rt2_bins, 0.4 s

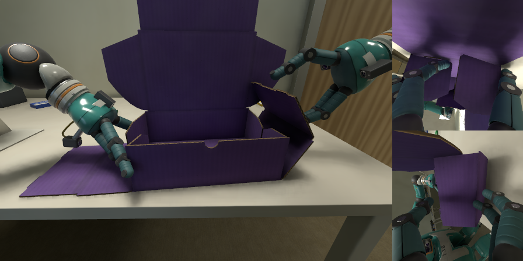R 501 -175 123, 5 86 -51, 6 -51 -86, 84, tips 0 -55 145, 12 54 146, -12 38 147. L 481 101 22, 0 -73 -68, 99 9 -10, 126, tips 0 89 139, 12 -22 144, -12 -107 124. Base. Head 0 24. Camera 191 0 197, 91 0 -41, 0 -100 0

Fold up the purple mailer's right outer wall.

0 128 128 128 128 128 128 55 128 128 128 128 128 128 128 139 126 128 128 128 128 128 128 8 128 128 128 128 128 128 128 128 128 128 128 128 128 128
